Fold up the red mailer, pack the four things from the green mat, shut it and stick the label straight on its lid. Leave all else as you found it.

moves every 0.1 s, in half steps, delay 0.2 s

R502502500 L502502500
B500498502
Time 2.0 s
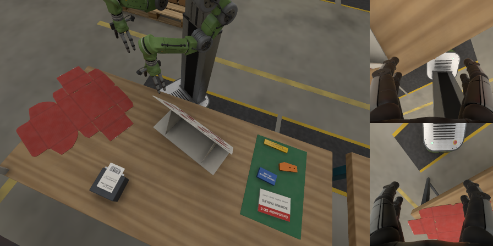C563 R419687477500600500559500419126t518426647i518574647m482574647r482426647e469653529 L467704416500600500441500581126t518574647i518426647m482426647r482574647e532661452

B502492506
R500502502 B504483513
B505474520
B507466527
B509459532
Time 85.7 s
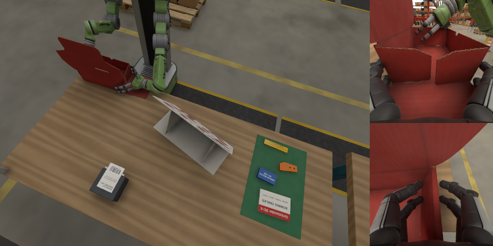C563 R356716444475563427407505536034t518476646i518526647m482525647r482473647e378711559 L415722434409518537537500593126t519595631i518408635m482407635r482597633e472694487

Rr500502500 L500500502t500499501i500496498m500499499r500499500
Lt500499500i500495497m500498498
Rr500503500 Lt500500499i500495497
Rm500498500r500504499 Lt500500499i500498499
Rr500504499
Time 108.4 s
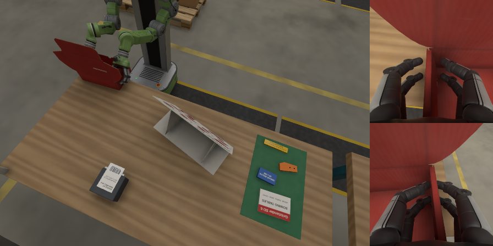C563 R352717445468560427407496538003t518494645i518513646m482514644r482495645e378713560 L410716424477562425405500530033t519524646i518475646m482475646r482527646e463704533

Lt500496500i500505500m500504501r500495500
Lt500495500i500506500r500495500
Lt500496500i500505500m500504500r500495500
Lt500496500i500505500m500505500r500495500
Lt500495500i500501500m500506500r500499500
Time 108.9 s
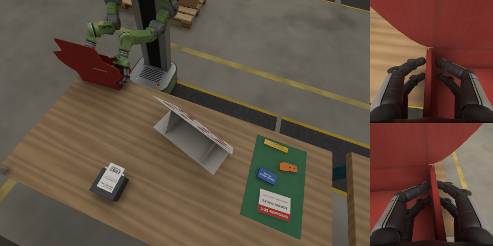C563 R352717445468560427407496538003t518494645i518513646m482514644r482495645e378713560 L410716424477562425405500530019t518517646i518482647m482481647r482521647e463704533

Lm500505500
Lt500495500m500500499
Rt500521488i500463475r500526486 Lt500492496i500515494m500514494r500484494
Lt500483491i500529486m500527486r500471487
Lt500476486i500538478m500537478r500463480
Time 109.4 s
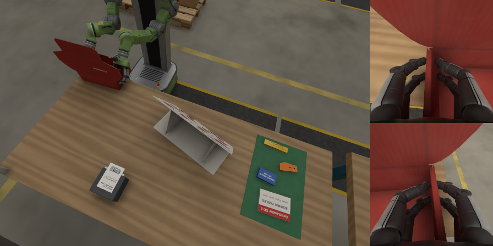C563 R352717445468560427407496538003t518494645i518513646m482514644r482495645e378713560 L410716424477562425405500530013t518512647i518483647m482485647r482520647e463704533

Lr500465481
Li500534479r500471483
L496500503498502502500t500480488i500531481m500531481r500476486
hold
hold
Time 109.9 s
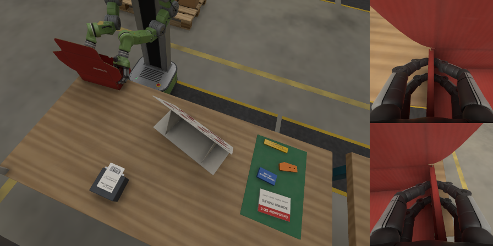C563 R352717445468560427407496538003t518494645i518513646m482514644r482495646e378713560 L410716424477562425404501529002t518508645i518489645m482490645r482508643e463704532

L498500502
hold
hold
L498506502t500485491i500526486m500525486r500481489
L496510501496500501500t500488494i500521490m500521490r500485493
L496514501t500490495i500517492m500517492r500489494
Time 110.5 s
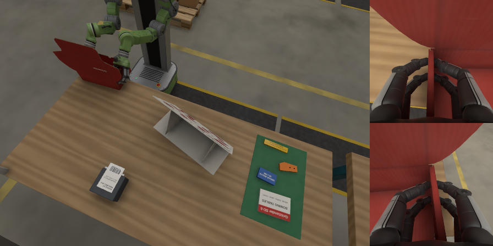C563 R352717445468560427407496537003t518494645i518513646m482514644r482495646e378713560 L410716424477562425405500530003t518508645i518489645m482489645r482508643e463704532

L496518501494502503500t500492497i500515494m500515494r500491496
L496524501t500493497i500513495m500513495r500492497
L496526500t500494497i500512495m500512495r500494497
L496528500r500494498
L496528500494500501500i500511495m500511495r500495498
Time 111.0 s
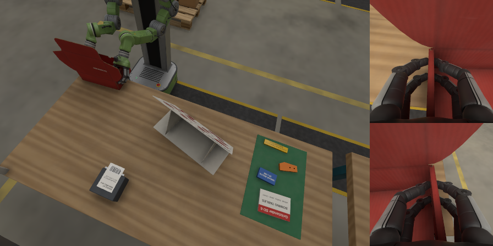C563 R352717445468560427407496538003t518494645i518513646m482514644r482495646e378713560 L410716424476560424404500530004t518509645i518489646m482489645r482509644e463704533

Lt500495498m500510496
Li500510496r500496498
hold
Li500510496r500496499
L496526500
L496520500m500509497
L496512500
L496506500
L496500500t500496499i500507498m500507498r500497499
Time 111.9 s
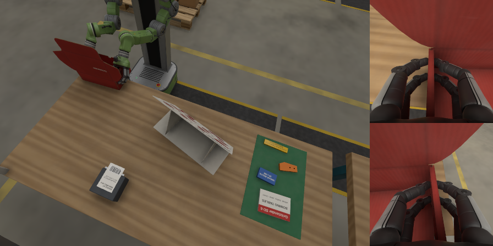C563 R352717445468560427407496538003t518494645i518513646m482514644r482495646e378713560 L410716424477561424404500530005t518510645i518488646m482489645r482510644e463704533

L496498500t500499499i500502499m500502499r500499499
Lt500501500i500499500m500499500r500501500
hold
Lt500502500i500499500m500499500r500502500
Lt500503500i500498499m500498499r500503500
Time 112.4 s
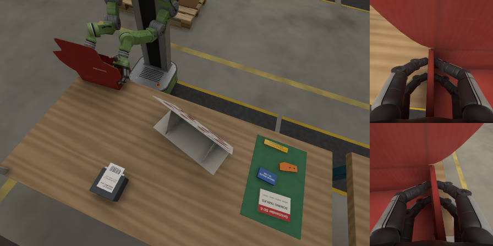C563 R352717445468560427407496538003t518494645i518513646m482514644r482495646e378713560 L410716424476560424405500530007t518510645i518487646m482487646r482510644e463704533

Lt500507501i500495500m500494500r500507501
L500502502498500502500t500508501i500492500m500492500r500508502
Lt500507501i500494501m500494501r500507502
hold
Lt500502500r500503501
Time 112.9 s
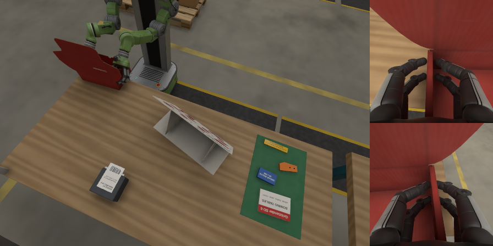C563 R352717445468560427407496538003t518494645i518513646m482514644r482495646e378713560 L409715424475559423405500530019t518517646i518482646m482481646r482516645e464705533

hold
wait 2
L500504502t500495500i500505500m500504500r500495500
hold
L500506504t500495500i500505500m500504500r500495500
L501506504500498500500t500495500i500505500m500504500r500495500
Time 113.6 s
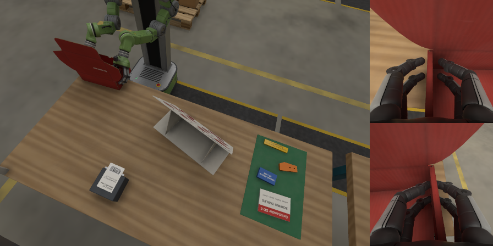C563 R352717445468560427407496538003t518494645i518513646m482514644r482495646e378713560 L409715424475559423405500530022t518519647i518480647m482480646r482519647e464705534

L501506504t500495500i500505500m500504500r500495500
L500508502t500495500i500505500m500504500r500495500
L500508504t500495500i500500499m500504500r500495500
R502506498 L498508502500500498500t500495500i500500499m500499500r500495500
R496506485500500498500 L492508485t500495500m500499500r500495500
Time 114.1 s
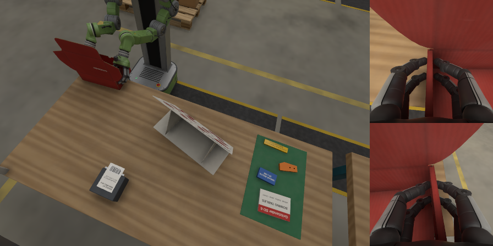C563 R352717445468560427407496537003t518494645i518513646m482514644r482495646e378713560 L410716424476560424405499530010t518511647i518485647m482485647r482512647e464704534

R487506472 L484508466498502500500t500495500r500495500
R482504464 L479506455498504502500t500499499i500503499m500503499r500498499
R482504464498500498500 L480506453498504502500t501496498i500508497m500509497r500494497
R480504463 L480506453498504500500t501493496i500513495m500514495r500490495
R482504466 L479506455498504500500
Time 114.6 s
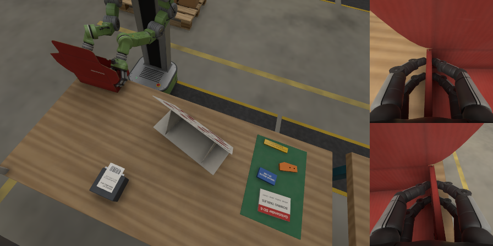C563 R349717439468560427407497538003t518494645i518513646m482514644r482495646e377712555 L406716418474561425405500532007t518507647i518484647m482484647r482507647e461703528

R482502466 L479506455496506501500
R482502466498498498500 L480506453496506501500m500511496
R482502466 L480506453t500493497
R482502468498496498500t500516491i500470482m500477488r500520490 L481506455498504502500t500495497i500509497m500508497r500493496
R488502480t500506498i500489496m500491497r500507498 L490506471t500498499i500503499m500503499r500497499
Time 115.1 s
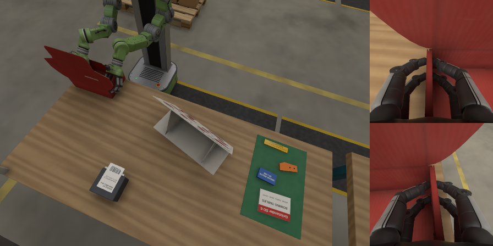C563 R344717430468561427408499539003t518494645i518513646m482514644r482495646e375709547 L401716406472561426407500536005t519506646i518485646m482486646r482507646e456701518

Rt500499500i500500501m500501500r500499500 Lt500501500i500499500m500499500r500501500
Rt500499500i500501500m500501500 Lt500501500i500498500m500498500r500501500
Rt500498499i500501499m500501499r500498499 Lt500501500i500497500m500498500r500501500
Rt500498499i500501499m500501499r500498499 Lt500502500i500497500m500497500r500502500
Rt500493500i500504499m500505500r500493500 Lt500507500i500494500m500494500r500507500
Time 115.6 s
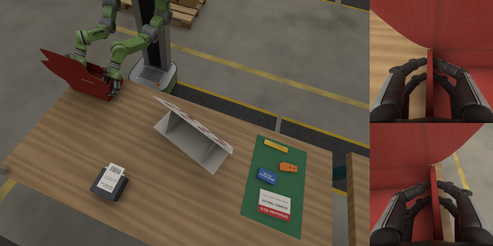C563 R343716426468561427408499539008t518492646i518516647m482517645r482493647e374707543 L399716401471561426407500537008t518508646i518484646m482485646r482509647e453699513

Rt500486501i500511500m500514501r500484500 Lt500516499i500489500m500489500r500516499
Rt500486502i500513500m500514502r500484501 Lt500520499i500489500m500489500r500516499
Ri500507500m500509501 L500506500498502500500t500512500i500493500m500493500r500511500
Ri500501500m500502500 Lt500503501i500498501m500499501r500504501
Rm500498500 Lt500498501i500502500m500502500
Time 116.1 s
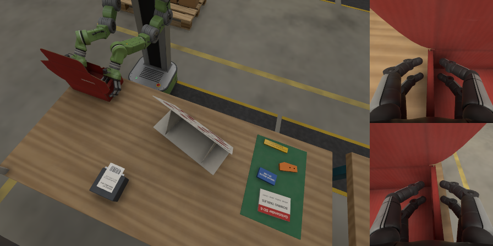C563 R343717426469561427408499539033t518478646i518527646m482529646r482478646e374707543 L399716401471561426407500537037t518526646i518473646m482474646r482523646e453699513

Rt500499500m500496501 Li500503500
Rm500496501 Lt500499500
hold
Rm500498500
hold
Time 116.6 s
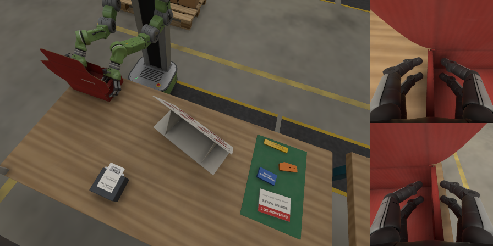C563 R343717426469561427408499539035t518475647i518526646m482527647r482475647e374707543 L399716401471561426407500537035t518526647i518474646m482475646r482525647e453699513

hold
R498500502 L502502500
R498490502e498492504 L502492500e502492500
R498476502e498476504 L500478500e502476500
R500460502e498462502 L500460500e500462500
R502448502498498500500e498456498 L502448502e500456498
R502452502e498456498 L502452502e500456498
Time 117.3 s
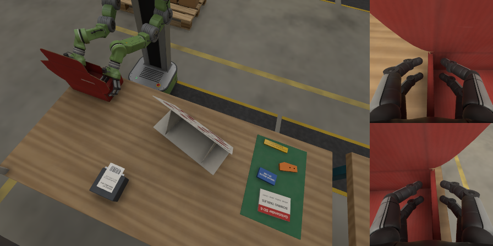C563 R342713426469561427408499538035t518475647i518526646m482526647r482475647e374705543 L399713401470560426407500537035t518526647i518474646m482475646r482525647e453697513

R500454502e498456498 L500456502e498456498
R500460502e498458498 L500460502e498456498
R500462502e498458498 L500462502e500458498
R502462502e500458498 L502462502e500458498
R502460502e498458498 L502460502e500458498
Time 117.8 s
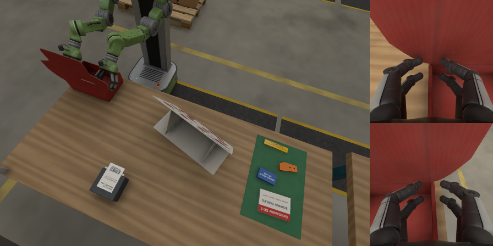C563 R342701426470560426407500537035t518475647i518526646m482526647r482475647e373694543 L399701401470560426407500537035t518526647i518474646m482475646r482525647e453685513

R500460502e499458496 L502460502e498458498
R500462502e498458498 L500462502e498460498
R500462500e498458498 L500462502e498460498
R502462500e500458498 L500462502e498458498
R502462502e500460498 L502462502e500458498
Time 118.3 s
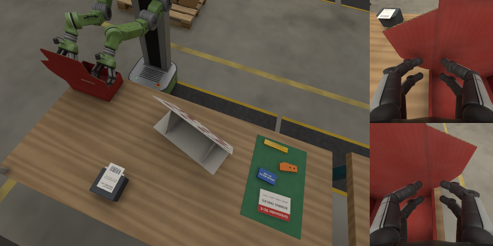C563 R342690426470560426407500537035t518475647i518526646m482526647r482475647e373683543 L399690401470560426407500537035t518526647i518474646m482475646r482525647e453675513

R502468502e500462500 L502466502e500460498
R500480502e500470500 L502480502e500470500
hold
hold
hold
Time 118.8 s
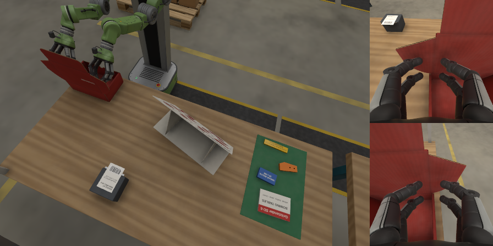C563 R342682426470560426407500537035t518475647i518526646m482526647r482475647e373674543 L399682401470560426407500537035t518526647i518474646m482475646r482525647e454665513

hold
hold
R501508542513482506500 L526508533506518485500
R498518582529464514500 L551518565512536469500
R498520602536454517500 L563520580515544464500
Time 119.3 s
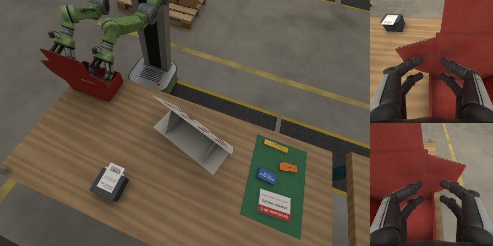C563 R342683426471561426407499536035t518475647i518526646m482526647r482475647e373673543 L399683402470561426408501538035t518526647i518474646m482475646r482525647e454665513

R498520602538454517500 L563520580517544464500
R496524598540454517500 L561524580519544462500
R496526596540454517500 L559526578519546460500
R496524594540454515500 L559526576519546462500e514498518
R498524597540454515500 L561524578519544462500e510508513
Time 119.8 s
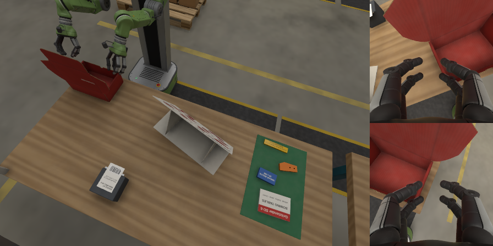C563 R342689452487579441402479494035t518475647i518526646m482526647r482475647e372674555 L415688422469579448433520571035t518526647i518474646m482475646r482525647e462665522

R498524598540454517500 L561524580519544462500e508512513
R498524600540454517500 L561524580517544460500e508512513
R498524598540454517500e501490510 L561526580519544460500e508506519
R499524591536458515500e506494519 L557524574519542462500e507500521
R499516558525472509500e505496511 L537516547513528475500e504494513
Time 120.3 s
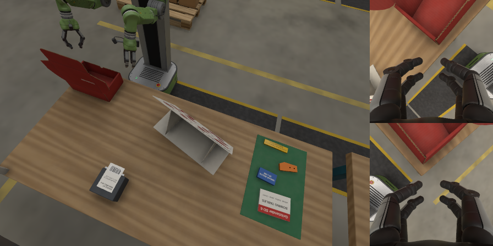C563 R342695478493594467418476449035t518475647i518526646m482526647r482475647e372671562 L431695443482594470474525593035t518526647i518474646m482475646r482525647e465667528

Re501492504 L514508518
hold
hold
R502502502
hold
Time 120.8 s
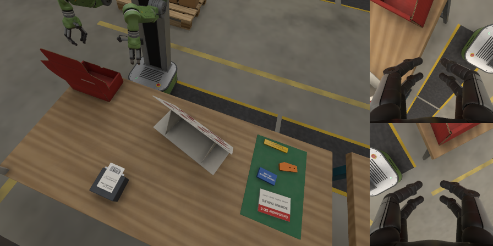C563 R342698488492597479429480433035t518475647i518526646m482526647r482475647e373671565 L437698451491597479492520598035t518526647i518474646m482475646r482525647e466667531

L503500504
hold
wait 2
Lt500502501i500498501m500498501r500502501
Lt500514504i500486504m500486504r500514504
Lt500528504i500469504m500469504r500531503
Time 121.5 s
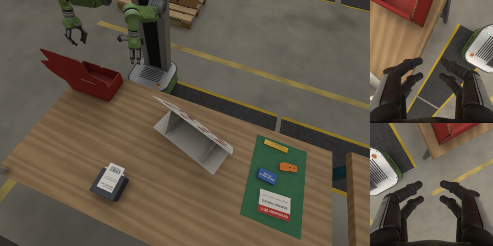C563 R342698488492598479429480433035t518475647i518526646m482526647r482475647e373671565 L437697451492597479492520598035t518526647i518474646m482475646r482525647e466667531

Lt500541500i500458500m500458500r500538500
Lt500534496i500464496m500464496r500536496
hold
Lt500509497
Li500497499
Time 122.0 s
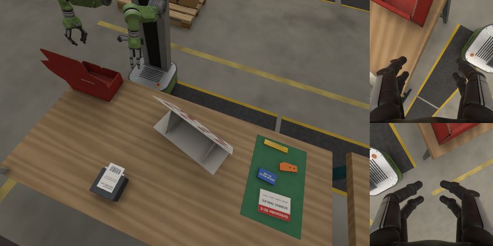C563 R342698488492598479429480433035t518475647i518526646m482526647r482475647e373671565 L437697451492597479492520598114t518565649i518435649m482435649r482563649e466667531

hold
hold
hold
Rt500498501i500502501m500502501r500498501
Rt500486503i500514503m500514503r500486503
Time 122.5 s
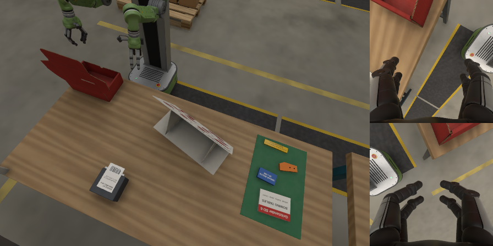C563 R342698488492598479429480433035t518475647i518526646m482526647r482475647e373671565 L437697451492597479492520598126t518575646i518426646m482426646r482574647e466667531

Rt500469504i500530504m500531504r500469504
Rt500461501i500542501m500542500r500458500
Rt500465496i500535497m500536496r500464496
Ri500522495
Rt500490497i500509497m500509497
hold
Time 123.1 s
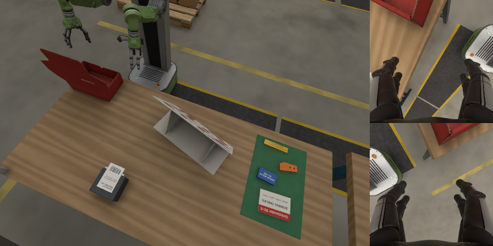C563 R342698488492598479429480433114t518435650i518565650m482565650r482435650e373671565 L437697451492597479492520598126t518575646i518426646m482426646r482574647e466667531

hold
Rr500499500
Rt500501500 B500501500
B500503500
B501507501
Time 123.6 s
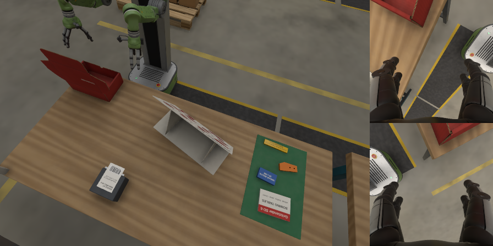C563 R342698488492598479429480433126t518425647i518574647m482574647r482426646e373671565 L437697451492597479492520598126t518575646i518426646m482426646r482574647e466667531

B501512501
B502516501
B502520502
B502524502
B502528502
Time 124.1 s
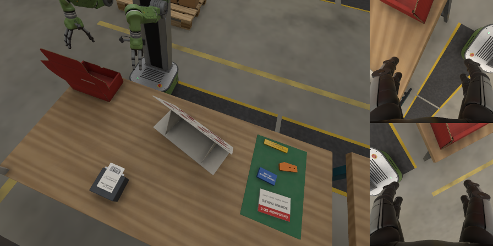C563 R346698486492598479429480433126t518426647i518574647m482574647r482426646e377671563 L441697449492597479492520598126t518575646i518426646m482426646r482574647e471667529

B503531502
B503535503
B504539504
B504542504
B504545504
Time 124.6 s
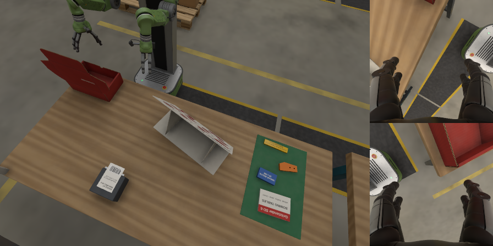C563 R360698479492598479429480432126t518426647i518574647m482574647r482426646e391671556 L456697443492597479491520598126t518575646i518426646m482426646r482574647e485667523

B504549504
B505552504
B505554504
B505557505
B505560505
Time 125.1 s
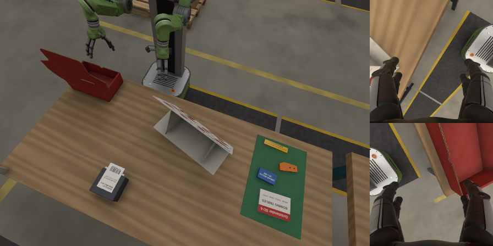C563 R384698467493598479430480431126t518426647i518574647m482574647r482426646e413671544 L480697432492597479490520597126t518575646i518426646m482426646r482574647e507667513

B506562505
B506565505
B506566505
B506568506
B506569506
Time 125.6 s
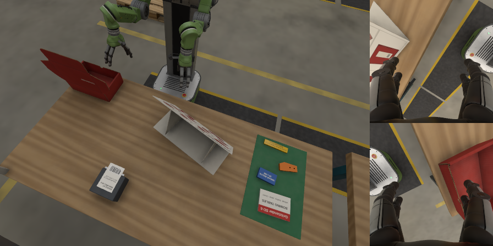C563 R414698452493598479432480430126t518426647i518574647m482574647r482426646e442671530 L511697419493597479488520597126t518575646i518426646m482426646r482574647e537667500

B506571506
B507572506
B507573506
B507573506
B506574506
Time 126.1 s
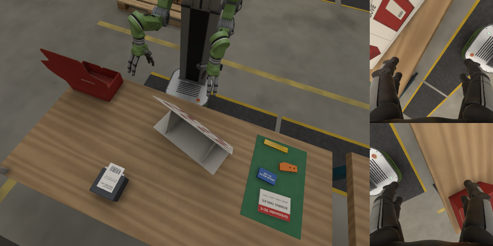C563 R450698436494598479433480428126t518426647i518574647m482574647r482426646e476671514 L548697405493597479486520597126t518575646i518426646m482426646r482574647e572667486

B506574506
B506574506
B507574506
B507573506
B507572506
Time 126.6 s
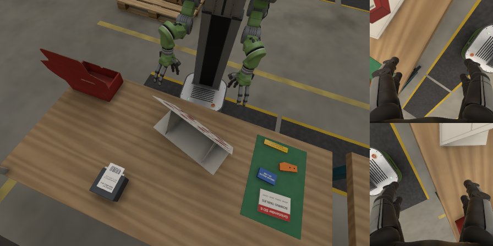C563 R488698419494598479435480427126t518426647i518574647m482574647r482426646e513671499 L587697390493597478484520597126t518575646i518426646m482426646r482574647e609667473

B506571506
B506570505
B506569505
B506567506
B506565506
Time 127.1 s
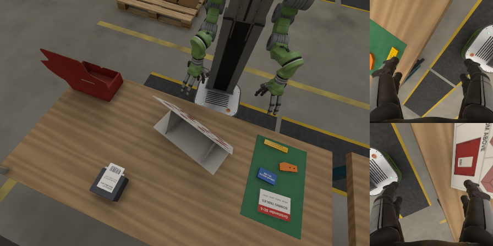C563 R526698404494598479436480426126t518426647i518574647m482574647r482426646e548671484 L625698377494597478482520596126t518575646i518426646m482426646r482574647e645667460

B506563505
B506561505
B505559505
B505556505
B505553504
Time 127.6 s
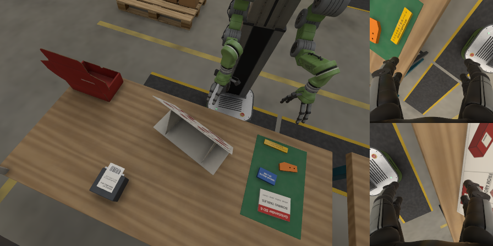C563 R560698390495598479438480424126t518426647i518574647m482574647r482426646e581671471 L659698366494597478480520596126t518575646i518426646m482426646r482574647e678667449

B505550504
B504547504
B504544504
B504540503
B503537503
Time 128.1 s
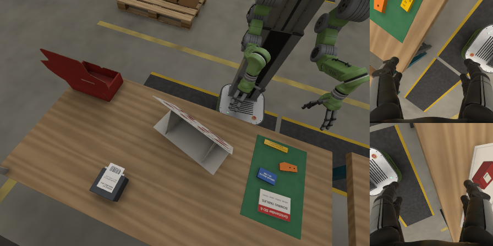C563 R588698380495598479439480423126t518426647i518574647m482574647r482426646e607671461 L688697357495597478478520596126t518575646i518426646m482426646r482574647e705667441

B503534502
B503530502
B502526502
B502522502
B502518502
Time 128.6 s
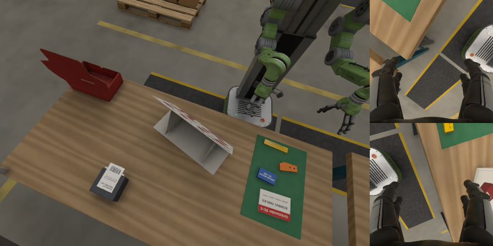C563 R607697374495598478440480423126t518426647i518574647m482574647r482426646e626671455 L707697352495597478478520595126t518575646i518426646m482426646r482574647e723667435

B501513501
B500509501
B501506500
B502502500
B506499500
